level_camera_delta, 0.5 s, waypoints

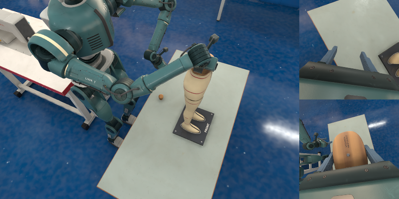R 188 633 573, 26 80 54, 90 0 -44, 88. L 62 1001 889, 53 82 22, 38 0 -92, 72. Base. Camera 1175, -5 84 54, 100 6 0

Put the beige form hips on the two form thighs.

R499509499500500500490 L500500500 B500500500
